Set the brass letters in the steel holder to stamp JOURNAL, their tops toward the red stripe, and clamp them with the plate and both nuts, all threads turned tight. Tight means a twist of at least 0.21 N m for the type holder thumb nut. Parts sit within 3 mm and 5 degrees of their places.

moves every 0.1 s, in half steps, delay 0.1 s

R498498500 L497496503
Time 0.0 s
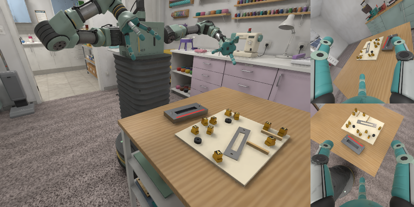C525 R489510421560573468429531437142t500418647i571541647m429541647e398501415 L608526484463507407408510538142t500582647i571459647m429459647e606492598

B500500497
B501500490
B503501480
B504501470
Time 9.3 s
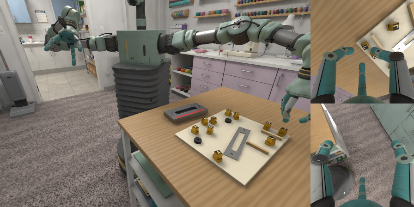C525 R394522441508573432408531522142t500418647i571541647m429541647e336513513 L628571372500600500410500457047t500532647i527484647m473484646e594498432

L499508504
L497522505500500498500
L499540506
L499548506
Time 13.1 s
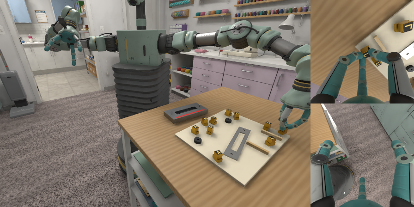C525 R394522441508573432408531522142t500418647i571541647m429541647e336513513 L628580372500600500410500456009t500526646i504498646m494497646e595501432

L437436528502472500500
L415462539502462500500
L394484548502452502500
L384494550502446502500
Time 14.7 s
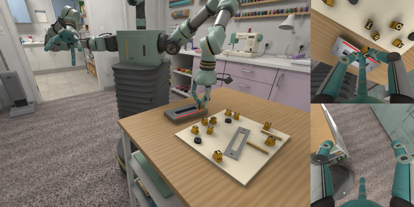C525 R393522441508573432408531522142t500418647i571541647m429541647e336513513 L549569405498600507512507401009t500526646i504498646m494497646e579460441

L399504545504450499500e481524461
L421510534502462500500e484528463
L452514523502474500500e489526468
L476514511
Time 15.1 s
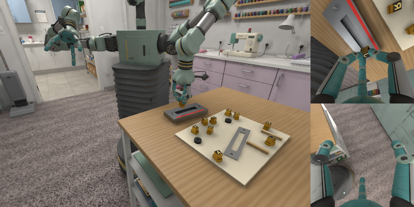C525 R393522442508573432408531522142t500418647i571541647m429541647e336513513 L529570413497600509542509410009t500526646i504498646m494497646e575463434

L493510506
hold
hold
hold
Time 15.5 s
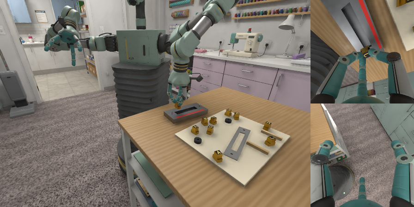C525 R393522441508573432408531522142t500418647i571541647m429541647e336512513 L526573414497600509547510412009t500526646i504498646m494497646e574466432

hold
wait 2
L504500499
hold
hold
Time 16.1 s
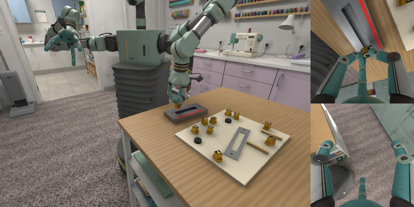C525 R393522441508573432408531522142t500418647i571541647m429541647e336512513 L526573414496600509547510412009t500526646i504498646m494497646e574466432

hold
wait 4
L500504502
L500512502500502500500
L502518502
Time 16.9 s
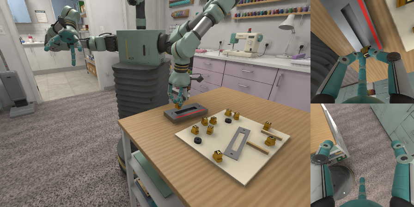C525 R393522441508573432408531522142t500418647i571541647m429541647e336512513 L526574414496600509547510412009t500526646i504498646m494497646e574466431

L502520502
L500516502
L500512502
L500508502
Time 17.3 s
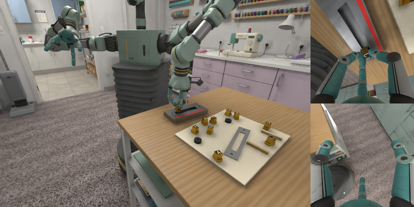C525 R393522441508573432408531522142t500418647i571541647m429541647e336512513 L527578414497599510546510412009t500526646i504498646m494497646e573468429

L500506502
L502502500
L504500499498500500500
L502502502496500499500
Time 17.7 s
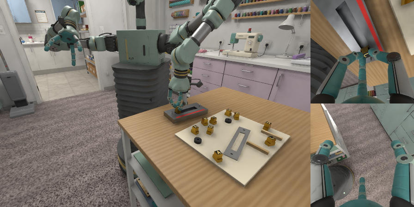C525 R393522441508573432408531522142t500418647i571541647m429541647e336512513 L527579414497599510546510412009t500526646i504498646m494497646e573469428

L499506504491500496500e492504493
L497510507489500494500
L497512507489500494500e487512487
L497510505491500496500e495514487
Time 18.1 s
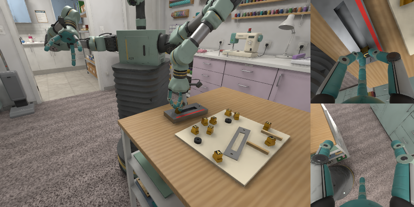C525 R393522442508573432408531522142t500418647i571541647m429541647e336513513 L527581414499600505546505411009t500525646i504497646m494497646e572469427

L494508501e504520489
Le507520492
L496502501
L498498500
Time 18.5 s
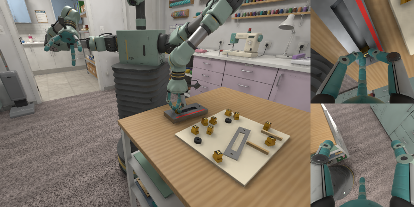C525 R393522441508573432408531522142t500418647i571541647m429541647e336513513 L526583414501600501546501411009t500525646i504497646m494497646e572472426

hold
hold
hold
hold
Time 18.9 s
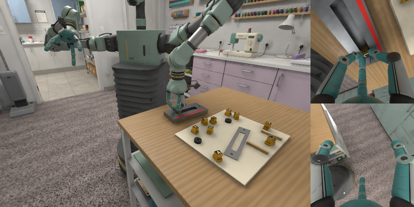C525 R393522442508573432408531522142t500418647i571541647m429541647e336513513 L525583414501600501546501411009t500526646i504497646m494497646e572473425

hold
Lt500489496i486508491m513507492
L500498500t500501500i499500500m501500500
L502496500t500501500i501499500m499499500
L502494500t500502500i502499500m498499500
L502478500t500503500i503499499m497499499
L504458499500496500500t500508500i510495499m490495500
L511434487500478500500t500513500i524487498m482490500
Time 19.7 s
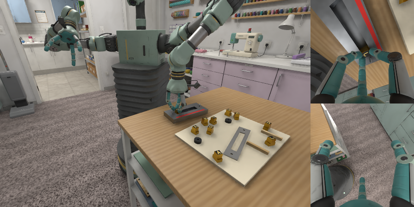C525 R393522441508573432408531522142t500418647i571541647m429541647e336513513 L526582413501600501546501411015t500529646i507495647m491495646e573472426

L523426472500454500500t500508500i520489500m483490501
L534444451500424500500t500502500
L545472437500402500500t500496500i504498501
L551492427500388500500t500494500
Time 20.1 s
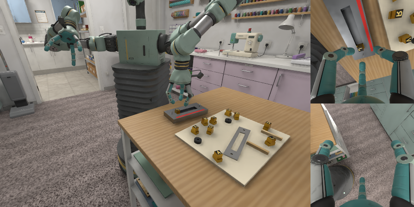C525 R393522442508573432408531522142t500418647i571541647m429541647e336513513 L529570408500600501568501426050t500539647i527485646m474485647e578467434

L553498425500386498500t500495500
L551500425500386498500e506520489
L551498425500386498500
L551498425498384498500t500499500
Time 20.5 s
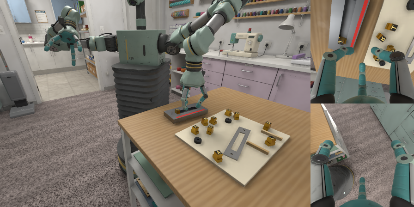C525 R393522441508573432408531522142t500418647i571541647m429541647e336513513 L539569394500600501600500490048t500533647i527484647m472484647e580470434

L553498427498386498500
L551500427498388498500
L548506432498394500500
L535522447498418500500
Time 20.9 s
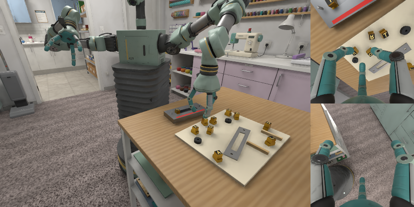C525 R394522441508573432408531522142t500418647i571541647m429541647e336513513 L548570380500600501579500561048t500532647i527484647m472484647e580473431

L523536466498446500500
L511532485500474498500
L505520495
L500508502
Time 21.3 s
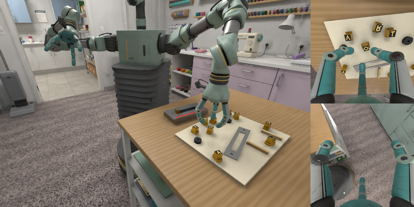C525 R394522441508573432408531522142t500418647i571541647m429541647e336513513 L554575372500600501548500588047t500532647i527484647m472484647e577477426

hold
hold
hold
hold
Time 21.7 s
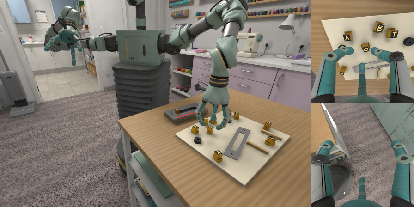C525 R394522441508573432408531522142t500418647i571541647m429541647e336513513 L554577372500600500548500588047t500532647i527484647m472484647e577478426

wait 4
L498496502
hold
hold
L499512504498496500500
L499526504498494500500e504522491
L501536504e501528487
L500530502
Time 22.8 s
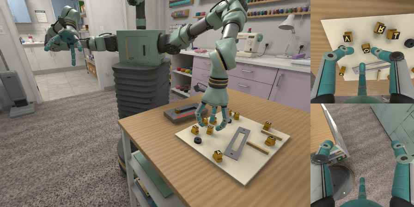C525 R393522442508573432408531522142t500418647i571541647m429541647e336513513 L553579372500600500546500589047t500532647i527484647m472484647e577479425

L500520502500498502500
hold
hold
Lt500496500i496502500m505502500
